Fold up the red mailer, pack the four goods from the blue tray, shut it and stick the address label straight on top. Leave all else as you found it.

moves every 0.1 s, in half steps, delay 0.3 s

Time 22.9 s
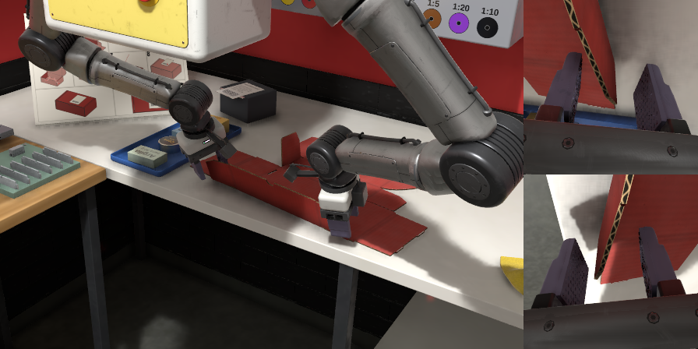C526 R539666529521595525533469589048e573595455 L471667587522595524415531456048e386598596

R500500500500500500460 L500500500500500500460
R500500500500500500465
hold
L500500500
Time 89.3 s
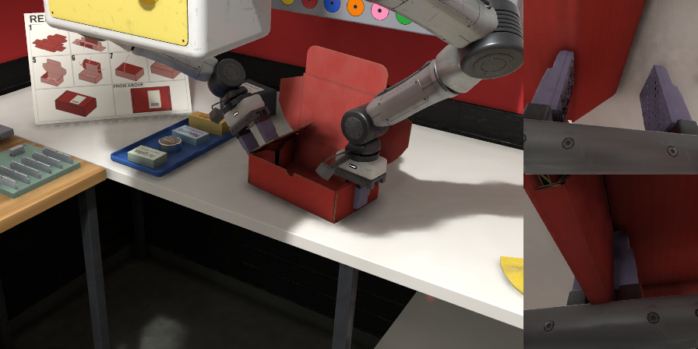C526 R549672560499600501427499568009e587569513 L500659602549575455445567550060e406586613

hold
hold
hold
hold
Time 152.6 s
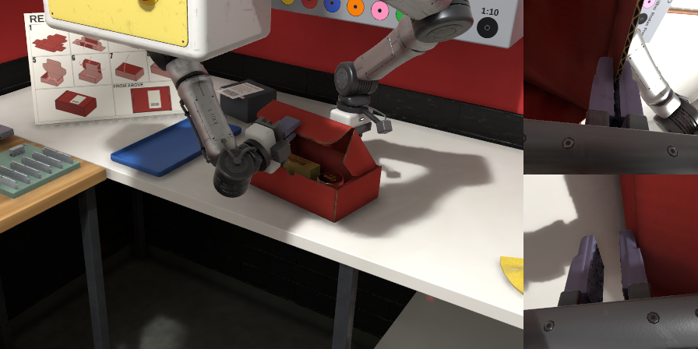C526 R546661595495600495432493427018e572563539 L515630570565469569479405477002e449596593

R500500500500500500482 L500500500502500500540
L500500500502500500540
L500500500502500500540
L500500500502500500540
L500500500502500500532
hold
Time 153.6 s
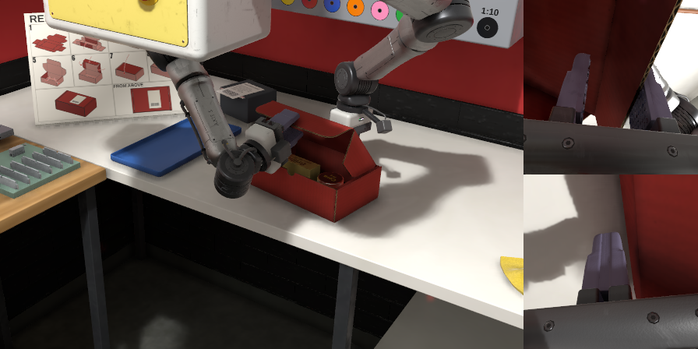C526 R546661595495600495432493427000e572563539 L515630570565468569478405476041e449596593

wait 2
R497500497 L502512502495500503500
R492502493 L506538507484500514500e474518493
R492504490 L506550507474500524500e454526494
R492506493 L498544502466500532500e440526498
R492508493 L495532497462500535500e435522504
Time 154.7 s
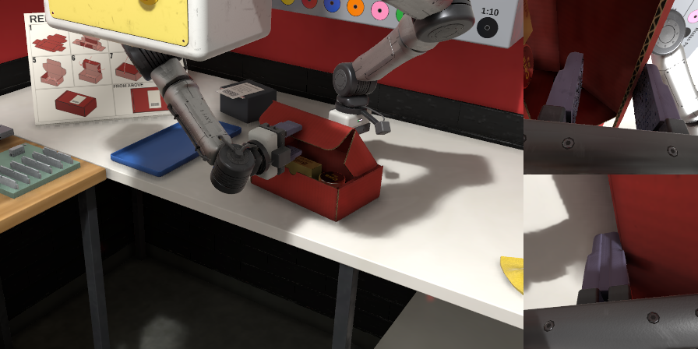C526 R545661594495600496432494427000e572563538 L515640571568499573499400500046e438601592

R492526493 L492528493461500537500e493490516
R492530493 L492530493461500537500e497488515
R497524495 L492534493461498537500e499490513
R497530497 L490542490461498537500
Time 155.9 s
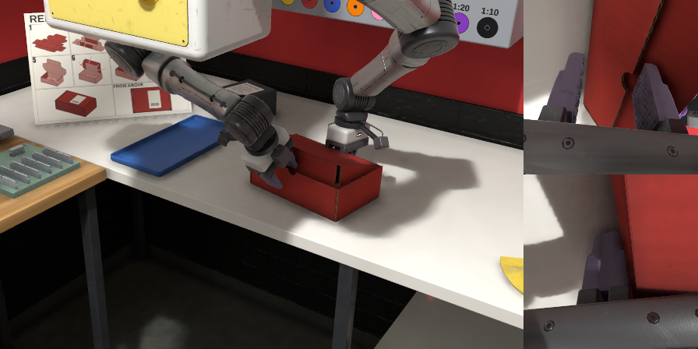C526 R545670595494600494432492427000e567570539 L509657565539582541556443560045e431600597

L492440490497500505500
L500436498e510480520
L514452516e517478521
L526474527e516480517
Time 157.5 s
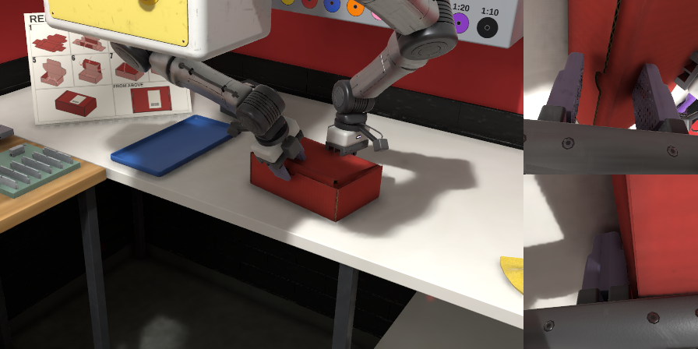C526 R545671594495600495432493427000e566571539 L514657569537584540557446561046e433599598

R507484503 L495484497
R514460509 L492464493e501488514
R517436513e529450504 L487454486e499488515
R513422512e535440503 L481454479
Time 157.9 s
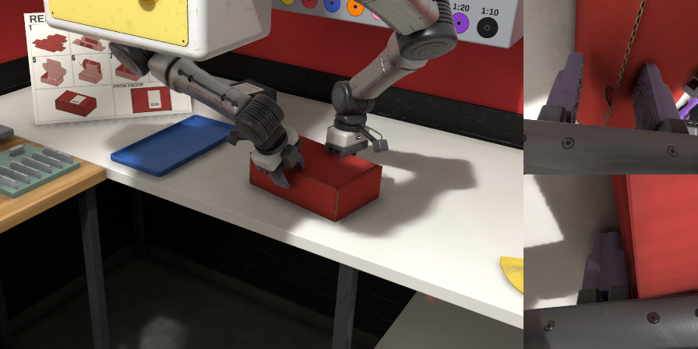C526 R545671594495600495432493427000e566571539 L514660569537584540557445561046e433599597

R505414505e538438496 L473458469
R500416502e534442495 L472462467
R502446502e520462496 L481476479
R500482500
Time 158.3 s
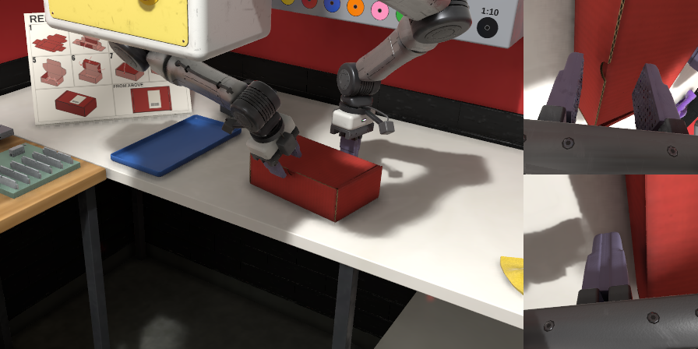C526 R548659596495600495432493427000e572562539 L511651566537584540557446561046e432598599

L498500500
hold
L497500507502500498490
L482500549505500495500
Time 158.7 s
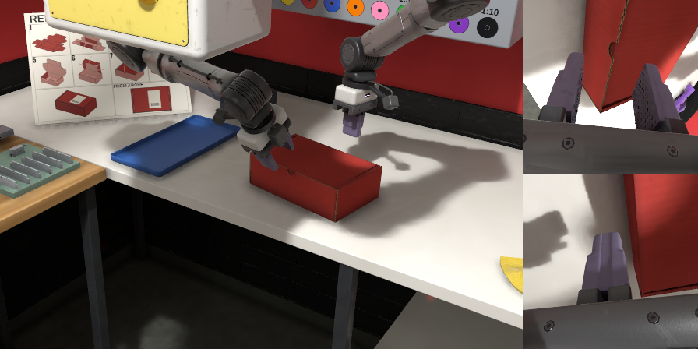C526 R548648597495600495432493427000e577553538 L507646561537584540557446561046e431598599

L465502593509502492500
L456502620510502490500
L454500620512502489500e416452555
L456500618512500487500e420450546
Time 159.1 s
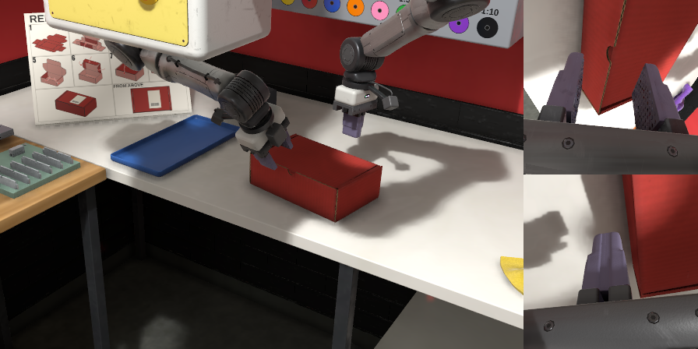C526 R549648596495600495432493427000e577554538 L505646565538583541556444561046e428597601

L456500620512500487500e420452536
L454502620514502487500e422454527
R500500500 L454502618514502487500
L455502616514502487500
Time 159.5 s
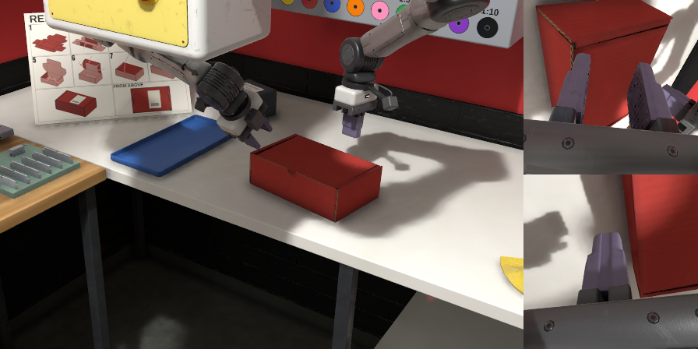C526 R548648596495600495432493427000e577554538 L496646590545576547552435555036e411587613

L456502618516502486500
L455502616515502485500e445472502
L453504616515502483500e450478496
L454502618517502482500e457488491
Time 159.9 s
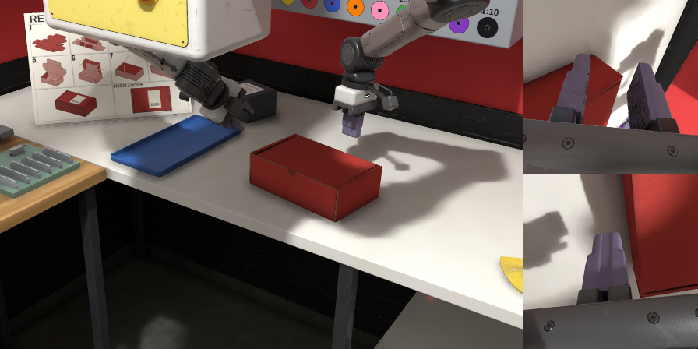C526 R548648596495600495432493427000e577554538 L486646616553566553546425548036e394578617

L451504617521502481500e464500485
L453504616522502479500e473512481
L452506612524502477500e486522481
L457510607525502474500e507528486
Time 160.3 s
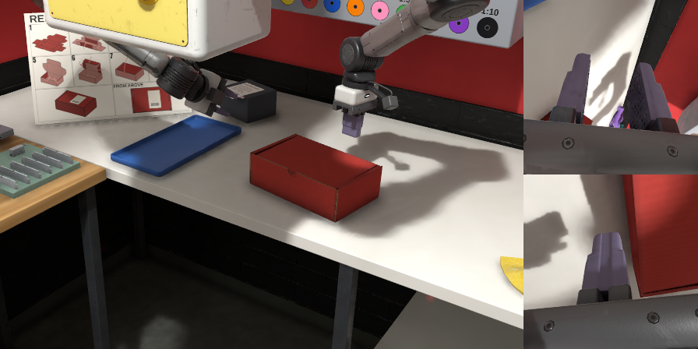C526 R548648596495600495432493427000e577554538 L477647641561553559537415538036e384573616

L465516595525502474500e531534491
L494530567517502482500
L519540541
L525530519
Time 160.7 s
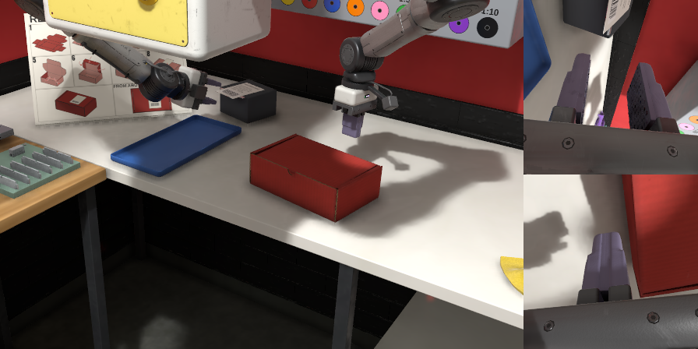C526 R548648596495600495432493427000e577554538 L467648665569531565523405522036e381577613

hold
L500502500
hold
hold
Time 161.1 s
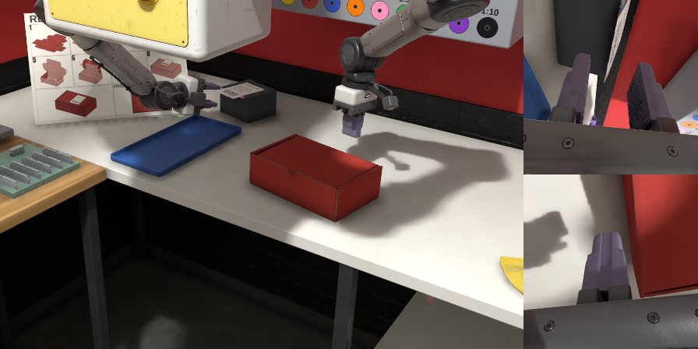C526 R549648596495600495432493427000e577554538 L468655676572521566515402514036e392583612

hold
hold
L502500500
hold
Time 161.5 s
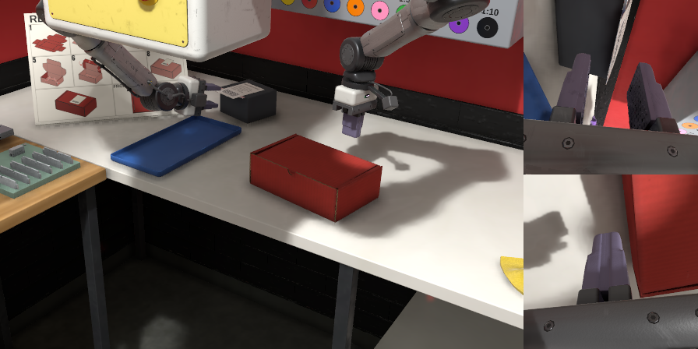C526 R548648596495600495432493427000e577554538 L468655676571521567515402514036e392584612

hold
hold
L513504512
L523506522
L530504524
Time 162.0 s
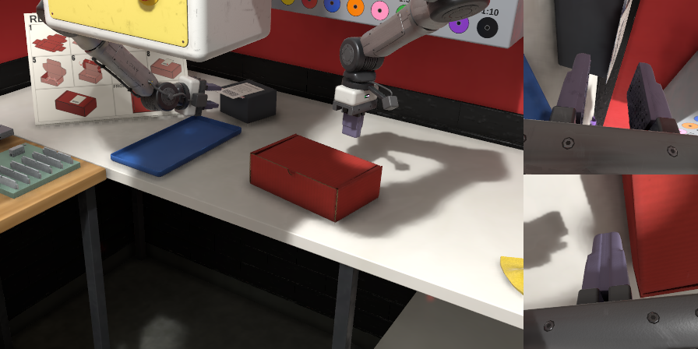C526 R548648596495600495432493427000e577554538 L468655676571521567515402515036e392584612

L523502524
L519502521
L517502515
L510500508
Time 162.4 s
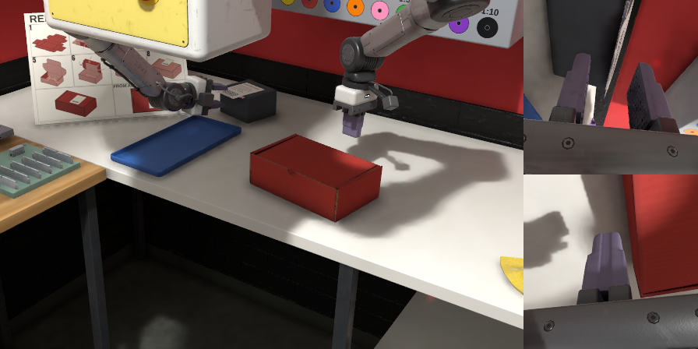C526 R548648596495600495432493427000e577554538 L473656680572521567515402514036e398585613

hold
hold
L500500500
L502500500500500500464
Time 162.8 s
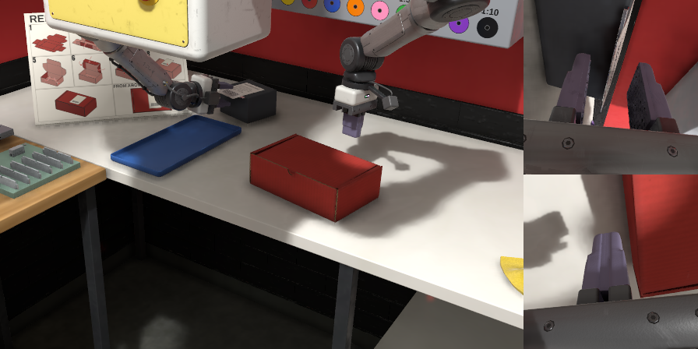C526 R548648596495600495432493427000e577554538 L476656683571521567515402515036e404586613

hold
hold
hold
hold
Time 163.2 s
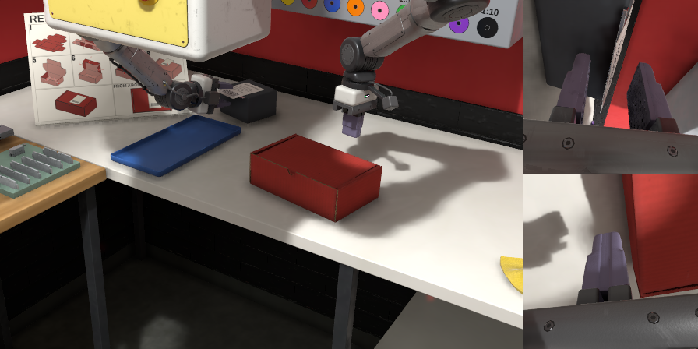C526 R548648596495600495432493427000e577554538 L475656683571521567515402515036e404586613

hold
hold
L498502500
hold
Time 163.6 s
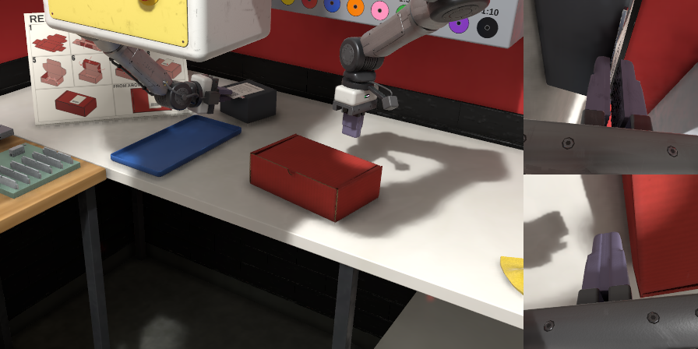C526 R548648596495600495432493427000e577554538 L475656683571521567515402514003e404586613

hold
hold
R505494458497500503500 L498498498
R513486415493500508500 L495482497
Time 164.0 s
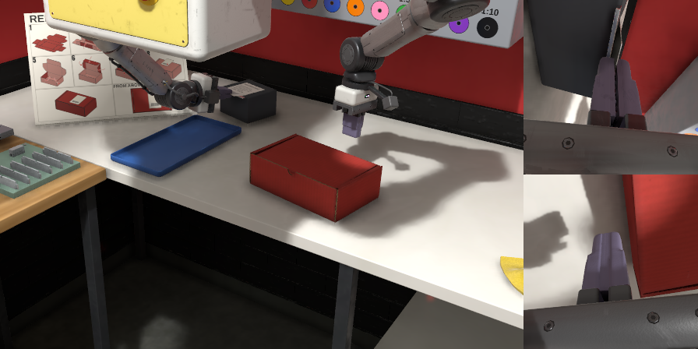C526 R548648596495600495432493427000e577554538 L476655683572519567514402513000e403586613

R516484392490502510500e558474438 L493458495
R512484395490502510500 L492440493
R511484397490500508500 L497432488
R514486403491500508500 L509440474
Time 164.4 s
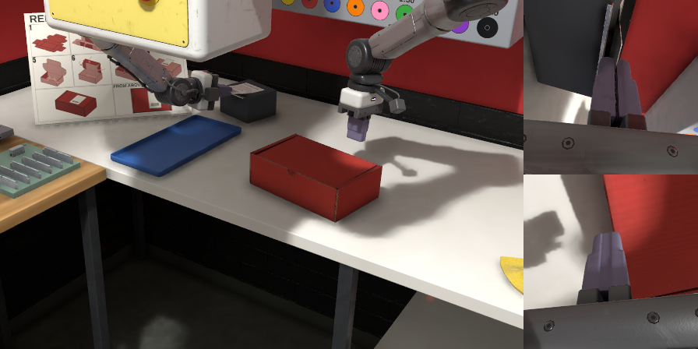C526 R550646585492599492432489427000e582552532 L475653682571521567515402514000e401585614

R509492437493500506500 L525460446500500500500e469484500
L539474424e485496497
R498498500 L546482417502498500500e495504495
L547486414e503510495
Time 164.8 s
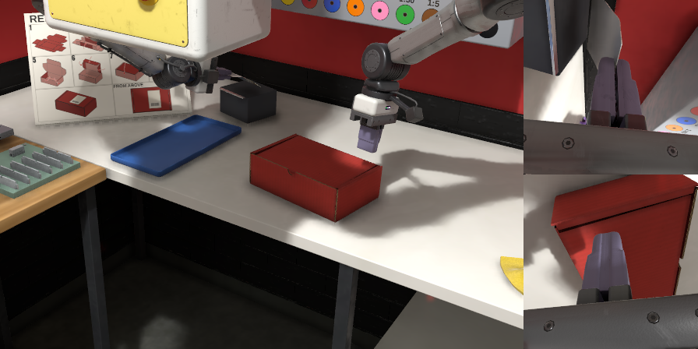C526 R553643564486598486433480429000e593547518 L476640678571521567516402515000e389578615

L548490410500498500500e509514494
L546490410e512518491
L542492411e518520490
L544494411e522524489
